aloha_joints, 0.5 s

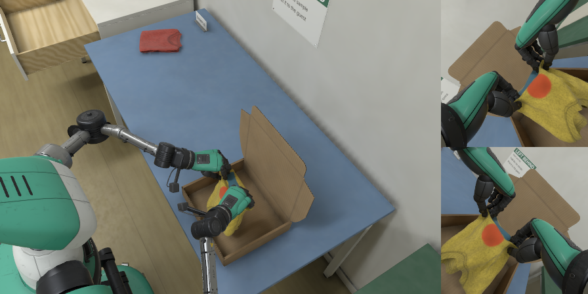R joints 76 49 -62 119 36 -59 41, 579 -65 189, 43 11 -89, 78 45 43, 2, tips 16 36 125, 22 53 126, 4 53 125, -12 48 122, -28 49 109. L joints 79 44 -66 117 34 -60 44, 584 40 189, 43 -11 -89, -78 45 -43, 1, tips 15 -33 125, 20 -50 125, 3 -49 125, -13 -47 122, -27 -49 109. Torso joints 199. Base. Camera 245 -504 1194, 31 52 -80, 87 -50 1
[1.384, 0.774, -1.150, 2.040, 0.597, -1.047, 0.775, 0.01, 0.015, -0.033, 0.125, 0.020, -0.050, 0.125, 0.003, -0.049, 0.125, -0.013, -0.047, 0.122, -0.027, -0.049, 0.109, 1.326, 0.848, -1.082, 2.080, 0.634, -1.025, 0.719, 0.02, 0.016, 0.036, 0.125, 0.022, 0.053, 0.126, 0.004, 0.053, 0.125, -0.012, 0.048, 0.122, -0.028, 0.049, 0.109, 0.199, 0.000, 0.000, 0.000]

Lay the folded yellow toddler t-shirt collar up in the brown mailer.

[1.381, 0.823, -1.127, 2.180, 0.574, -1.121, 0.829, 0.00, 0.017, -0.052, 0.118, 0.020, -0.037, 0.120, 0.004, -0.044, 0.122, -0.013, -0.048, 0.122, -0.027, -0.049, 0.109, 1.315, 0.903, -1.049, 2.220, 0.617, -1.090, 0.775, 0.00, 0.017, 0.054, 0.118, 0.020, 0.039, 0.121, 0.004, 0.048, 0.123, -0.013, 0.048, 0.121, -0.027, 0.050, 0.109, 0.199, 0.000, 0.000, 0.000]
